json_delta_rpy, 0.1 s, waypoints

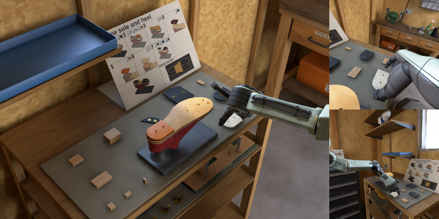R 517 -142 850, 37 -8 -93, -19 -98 0, 60, tips 20 2 149, 20 110 150, 8 53 90, -13 49 80. Camera 98 874 1808, 43 -62 -66, -82 -58 1

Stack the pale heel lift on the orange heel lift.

{"arm": {"position": {"x": 0.3, "y": 0.0, "z": -18.2}, "thumb": {"thumb_x": 0.0, "thumb_y": -0.2, "thumb_z": 0.0}, "index": {"index_x": 0.0, "index_y": 0.2, "index_z": 0.0}, "middle": {"middle_x": 0.0, "middle_y": 0.0, "middle_z": 0.1}, "ring": {"ring_x": 0.0, "ring_y": 0.0, "ring_z": 0.1}}}
